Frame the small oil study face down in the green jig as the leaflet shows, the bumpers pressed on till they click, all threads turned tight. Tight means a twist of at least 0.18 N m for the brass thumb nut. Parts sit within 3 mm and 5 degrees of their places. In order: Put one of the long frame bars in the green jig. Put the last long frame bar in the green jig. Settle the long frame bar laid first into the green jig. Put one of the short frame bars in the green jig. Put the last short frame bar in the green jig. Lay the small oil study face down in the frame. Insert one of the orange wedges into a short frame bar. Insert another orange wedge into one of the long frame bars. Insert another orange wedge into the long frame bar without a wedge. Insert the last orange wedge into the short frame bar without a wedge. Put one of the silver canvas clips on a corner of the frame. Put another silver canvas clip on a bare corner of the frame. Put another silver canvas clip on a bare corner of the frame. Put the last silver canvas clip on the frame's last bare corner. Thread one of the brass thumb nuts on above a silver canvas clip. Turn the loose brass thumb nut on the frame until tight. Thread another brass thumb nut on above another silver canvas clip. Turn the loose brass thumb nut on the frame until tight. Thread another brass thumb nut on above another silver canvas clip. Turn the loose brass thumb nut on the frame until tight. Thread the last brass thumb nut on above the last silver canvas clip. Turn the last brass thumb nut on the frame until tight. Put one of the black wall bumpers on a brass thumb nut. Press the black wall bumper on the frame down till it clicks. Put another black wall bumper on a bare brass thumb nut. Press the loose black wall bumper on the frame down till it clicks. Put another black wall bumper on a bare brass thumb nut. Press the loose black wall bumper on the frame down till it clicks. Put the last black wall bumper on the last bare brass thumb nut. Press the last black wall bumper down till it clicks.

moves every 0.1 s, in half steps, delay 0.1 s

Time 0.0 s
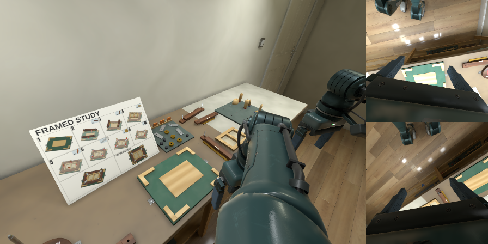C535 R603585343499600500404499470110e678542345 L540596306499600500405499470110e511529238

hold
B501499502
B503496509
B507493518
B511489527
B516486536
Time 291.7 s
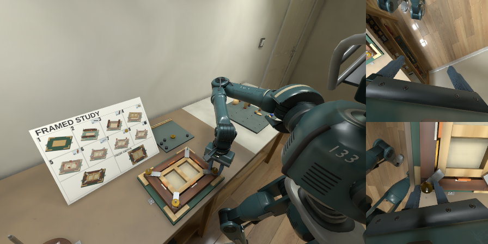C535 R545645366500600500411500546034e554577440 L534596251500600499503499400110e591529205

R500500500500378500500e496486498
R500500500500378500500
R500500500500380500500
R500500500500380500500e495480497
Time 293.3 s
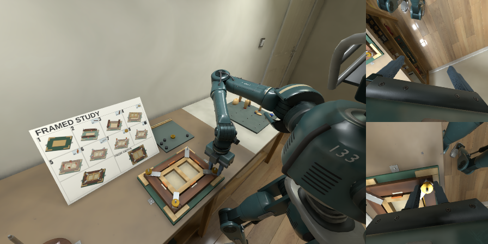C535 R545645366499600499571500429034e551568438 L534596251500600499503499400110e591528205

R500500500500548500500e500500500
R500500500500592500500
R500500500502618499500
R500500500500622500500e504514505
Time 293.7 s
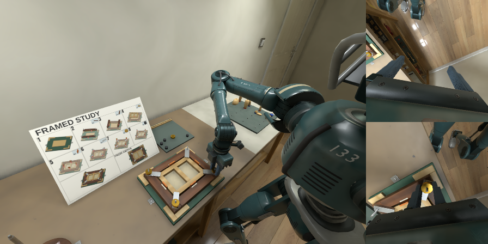C535 R545645366500600500523500403027e551570438 L534596251500600499503499400110e591528205

R500500500500620500500
R500500500500622500500
R500500500500622500500e504512505
R500500500500622500500
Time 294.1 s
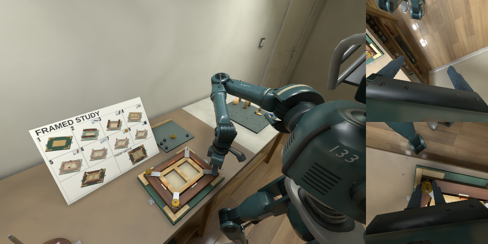C535 R545645366499600500440499420027e552573439 L534596251500600499503499400110e591528205

R500500500500622500500
R500500500500622500500e504510505
R500500500500620500500
R500500500500622500500
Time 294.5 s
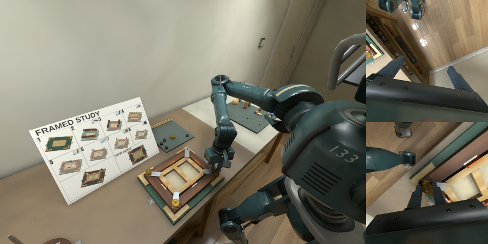C535 R545645366499600500401499484027e553575439 L534596251500600499503499400110e591528205

R500500500500622500500e503512500
R500500500500622500500
R500500500500622500500
R500500500500622500500e503510500
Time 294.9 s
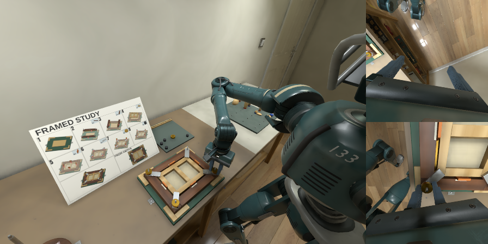C535 R545645366499600500424500565027e554577440 L534596251500600499503499400110e591528205

R500500500500622500500
R500500500500622500500
R500500500500624500500
R500500500500622500500e503510500
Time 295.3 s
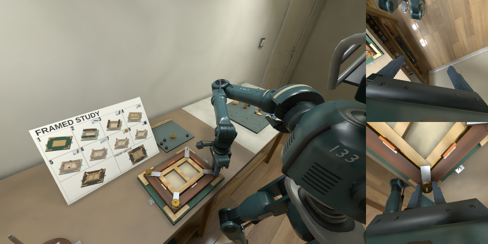C535 R545645366499600500512500599027e555581440 L534596251500600499503499400110e591528205

R500500500500622500500
R500500500500622500500
R500500500500622500500
R500500500500614500500e503508500
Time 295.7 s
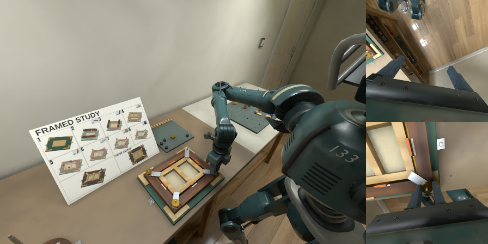C535 R545645366500600500578501563027e555583440 L534596251500600499503499400110e591528205

R500500500500572500500
R500500500500528500500
hold
hold
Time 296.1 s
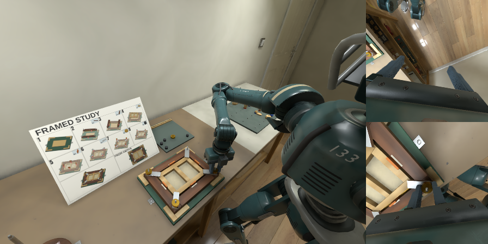C535 R545645366500600500597501525027e556584440 L534596251500600499503499400110e591528205

R500500500500452500510
R500500500500404500508
R500500500500382500500
R500500500500378500500e494484499
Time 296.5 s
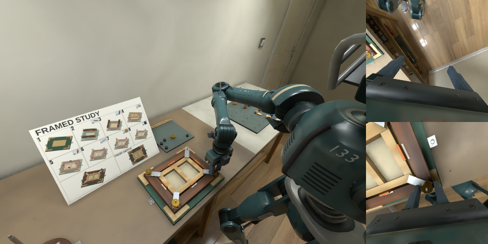C535 R545645366499600500578501563035e556584440 L534596251500600499503499400110e591528205

R500500500500378500500
R500500500500378500500
R500500500500380500500e495484497
R500500500500378500500
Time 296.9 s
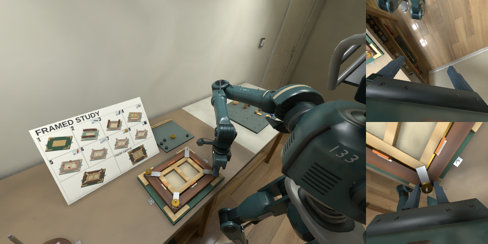C535 R545645366499600500491500600035e554580440 L534596251500600499503499400110e591528205

R499498498500378500500
R500500500500378500500
R500500500500380500500e495484497
R500500500500378500500
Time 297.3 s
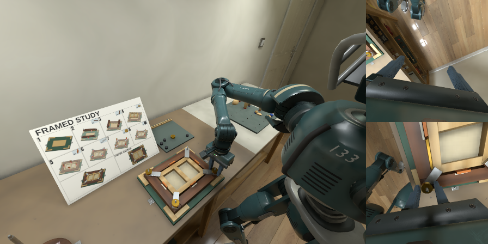C535 R545645366499600500418500557035e553577440 L534596251500600499503499400110e591528205

R500500500500378500500
R500500500499378498500
R500500500500378500500e496484498
R500500500500378500500
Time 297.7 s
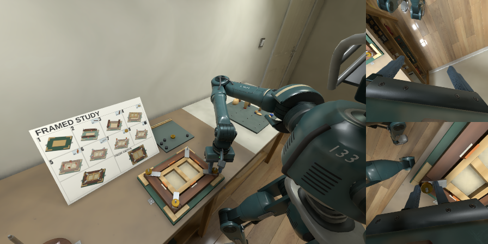C535 R545645366500600499401500484035e553575439 L534596251500600499503499400110e591528205

R500500500500378500500
R500500500500380500500
R501500502500380500500e496482498
R501500502500378500500
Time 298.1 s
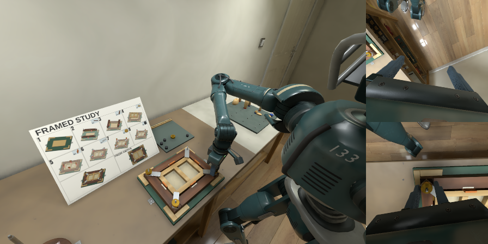C535 R545645366499600499458499409035e552572439 L534596251500600499503499400110e591529205

R500500500500378500500
R500498500500378500500
R500500500500378500500e495484494
R500500500500388500500
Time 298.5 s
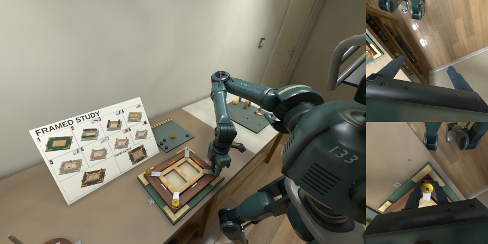C535 R545645366499600499533500406035e552570439 L534596251500600499503499400110e591529205

R499500498500426500500
hold
R500500500
R500500500500500500500
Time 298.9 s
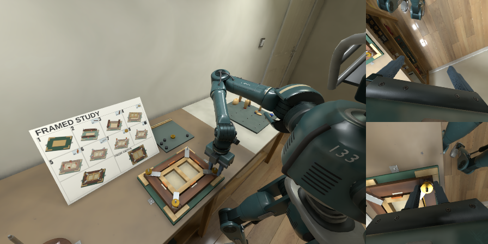C535 R545645366500600499570500429035e551568438 L534596251500600499503499400110e591528205

hold
R500500500
R500500500500508500481
R500500500500550500500
R500500500500594500500
R501500502500616500500e503510503
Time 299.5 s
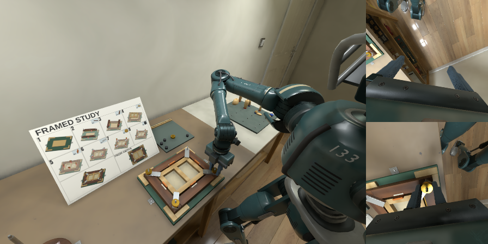C535 R545645366500600499552500415027e551569438 L534596251500600499503499400110e591528205

R500500500500622500500
R500500500500622500500
R500500500500622500500
R500500500500622500500e504512505
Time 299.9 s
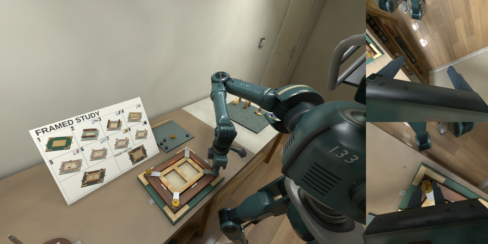C535 R545645366499600499479499402027e552571439 L534596251500600499503499400110e591529205

R500500500500620500500
R500500500500622500500e503508503
R500500500500622500500
R500500500500620500500
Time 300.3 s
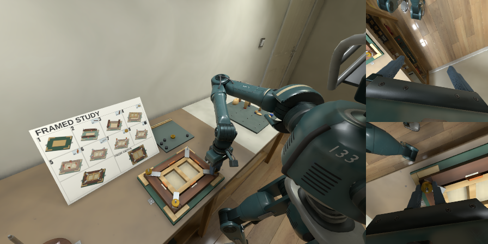C535 R545645366499600500412499453027e553574439 L534596251500600499503499400110e591529205

R500500500499622498500
R500500500499622498500e505510503
R500500500500622500500
R499500498500622500500
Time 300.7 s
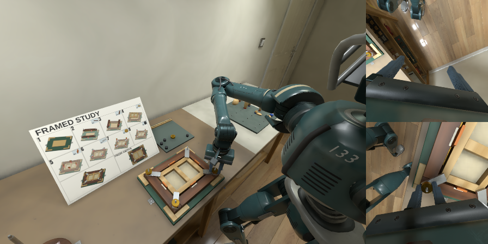C535 R545645366499600499407500538027e554577440 L534596251500600499503499400110e591528205

R499500498500620500500e502512499
R499500498500622500500
R500500500500622500500
R500500500500622500500e504512502
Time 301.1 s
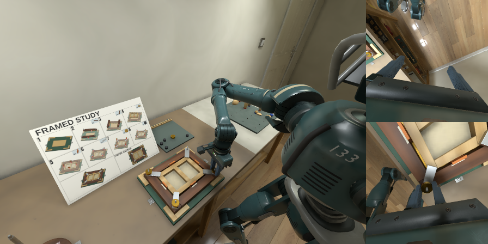C535 R545645366499600500469500595027e554579440 L534596251500600499503499400110e591528205

R500500500500620500500
R500500500500622500500
R500500500500500500500
hold
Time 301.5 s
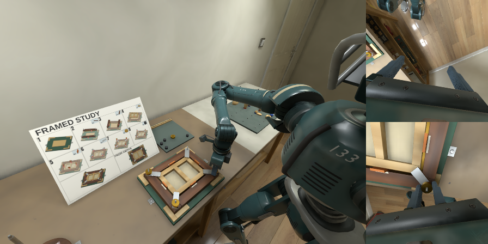C535 R545645366499600500556501583027e555583440 L534596251500600499503499400110e591528205

hold
hold
hold
R500500500500502500500
R500500500500516500500
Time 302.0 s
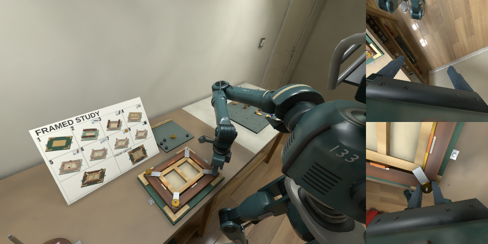C535 R545645366499600500533501594025e555582440 L534596251500600499503499400110e591528205

R500500500500532500500e499498498
R500500500500544500500
R500500500500548500500
R500500500500546500500
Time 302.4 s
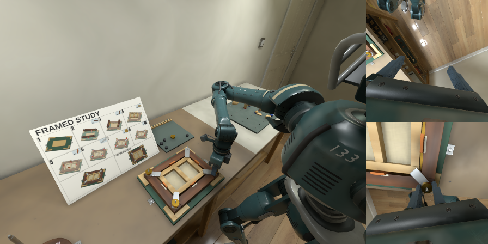C535 R545645366499600500556501583026e555583440 L534596251500600499503499400110e591528205

R500500500500542500500
R500500500500528500500
hold
hold
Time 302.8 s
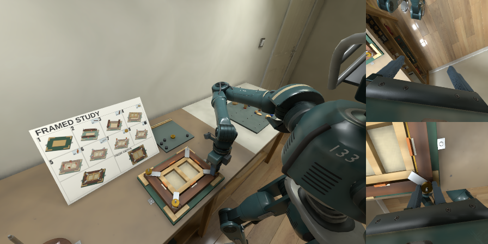C535 R545645366499600500570501571027e555583440 L534596251500600499503499400110e591528205

R500500500500502500510
R500500500500502500509
hold
hold
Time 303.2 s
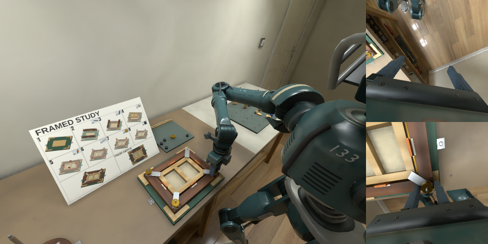C535 R545645366499600500571501571036e555583440 L534596251500600499503499400110e591528205

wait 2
R500488500
R498472501
R492460509500492500500
R484458521500480500503
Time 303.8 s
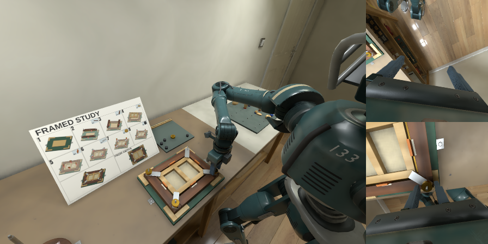C535 R545642366499600500571501570036e555582440 L534596251500600499503499400110e591528205

R469468541500458500500
R454478561500440500500
R441490577502424499500
R437498583502416499500
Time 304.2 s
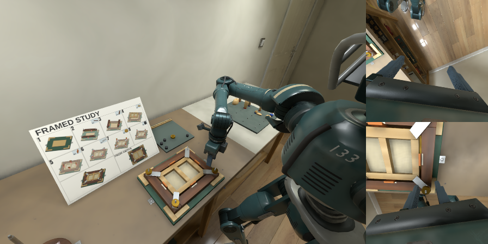C535 R537635376499600500543501590039e564576448 L534596251500600499503499400110e591528205

R432500590500410500500e546482527
R430500591500410500503e535480520
R430500594500408500500
R432502590500408500500
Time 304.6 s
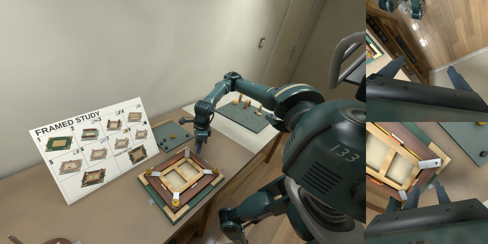C535 R525635392500600500489500599042e571573452 L534596251500600499503499400110e591528205

R432500590500408500500
R431502593502406499500
R435506587502412499500
R440512578500420500500
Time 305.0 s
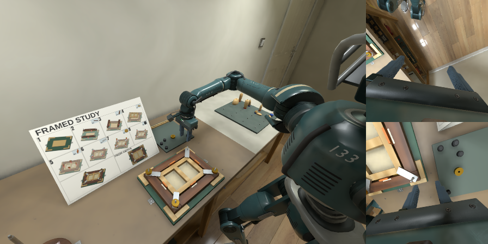C535 R509635414501600500425501567042e572573453 L534596251500600499503499400110e591528205

R448522566501432502500
R461530553501444502500
R471534540501458502500
R480532527500470500500
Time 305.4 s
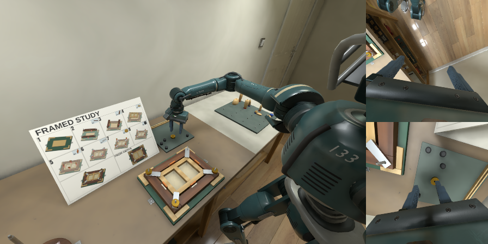C535 R499640427500600500404500527042e569575451 L534596251500600499503499400110e591528205

R487528516500482500500
R492520509500490500500
R495512504
R497510500
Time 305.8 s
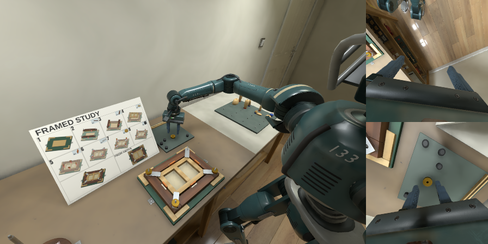C535 R496645430500600500401500516042e568576450 L534596251500600499503499400110e591528205

hold
hold
hold
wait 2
R501508502
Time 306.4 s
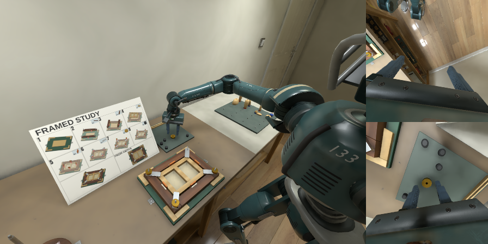C535 R496646430500600500401500515042e567577450 L534596251500600499503499400110e591528205

R503518500500502500500
R503528500500504500500
R500530500501504502500
R500526500
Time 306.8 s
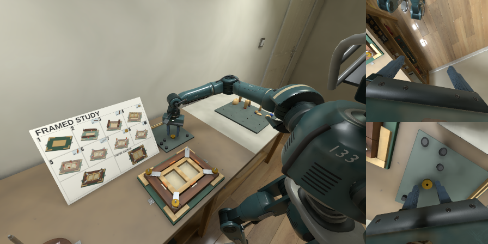C535 R496650430500600500401500517042e567578450 L534596251500600499503499400110e591528205

R500516500
R500508500
hold
hold
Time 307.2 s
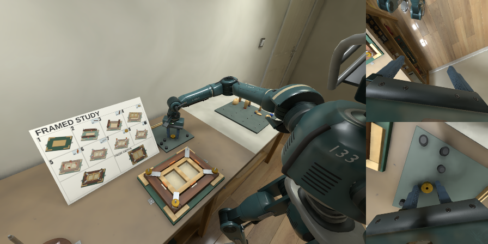C535 R496653430500600500402500518042e567579449 L534596251500600499503499400110e591528205

R500500500500500500473
hold
hold
hold
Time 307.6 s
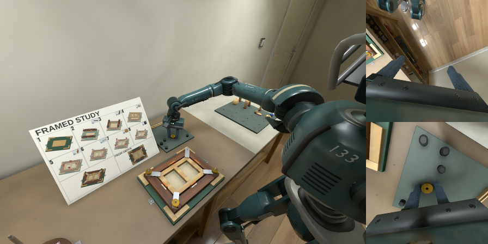C535 R496653430500600500402500518027e567579449 L534596251500600499503499400110e591528205

hold
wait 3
R502488499500498500500
R503472497500492500500
R507454489500478500500
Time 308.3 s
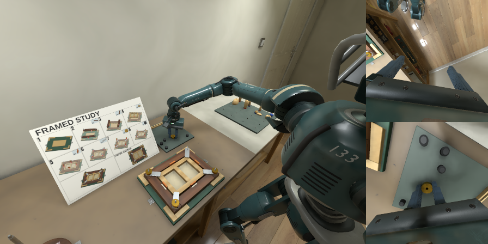C535 R496652430500600500401500517026e567578450 L533596251500600499503499400110e591528205

R512444480499460498500e509474508
R517436470499440498500
R522432464499424498500
R525432461499418498500
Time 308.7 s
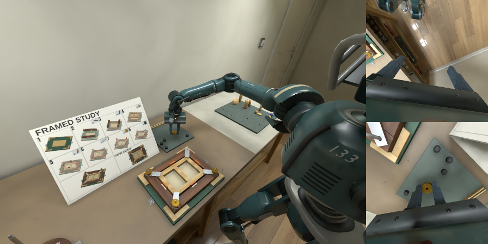C535 R499640425500600500402500483026e570573452 L533596251500600499503499400110e591528205

R524440460499416498500
R524452460499414498500
R525466458500414500500
R525482458500414500500
